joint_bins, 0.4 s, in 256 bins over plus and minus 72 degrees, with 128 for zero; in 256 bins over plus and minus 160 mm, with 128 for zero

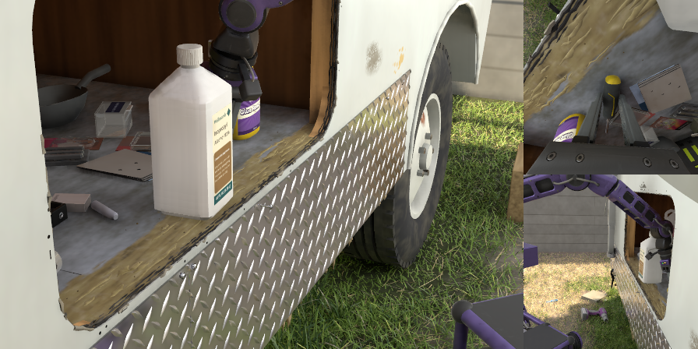R joints -31 65 18 64 -36 37 64, 582 446 25, 31 14 -94, 2 99 15, 29. Torso joints 57. Camera -585 794 461, 87 -32 -37, -35 -94 0

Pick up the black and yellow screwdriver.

128 126 128 128 129 129 127 4 128
